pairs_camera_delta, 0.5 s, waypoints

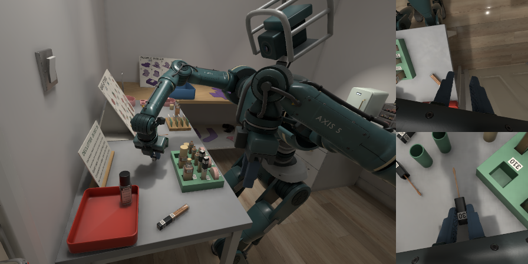R -174 95 818, 1 58 81, 98 18 -14, 17. L 110 100 449, -11 89 44, -5 43 -90, 28. Base. Camera 1305, 11 -90 -43

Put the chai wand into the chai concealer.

R: position x=+56 y=-52 z=-30 rotation rx=-25.9 ry=-13.2 rz=-5.4 grip=-5 | L: position x=+0 y=-1 z=+0 rotation rx=+0.0 ry=+0.0 rz=+0.2 | base forward=+0 left=+0 turn_left=+0.0
